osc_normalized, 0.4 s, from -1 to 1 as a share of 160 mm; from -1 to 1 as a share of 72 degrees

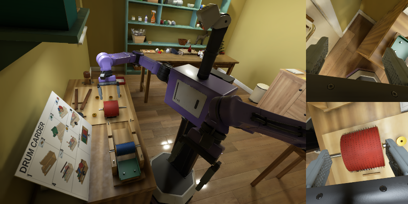R 415 -346 166, 6 37 -93, 89 -44 -11, 94. L 490 270 295, 50 1 -87, 3 -100 0, 94. Base. Camera 754 355 698, -58 -57 -58, -76 64 13

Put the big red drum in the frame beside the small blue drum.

[-0.023, -0.103, -0.025, 0.014, -0.004, 0.047, -0.99, 0.000, -0.002, 0.001, 0.000, 0.000, 0.000, -1.00, 0.000, 0.000, 0.000]
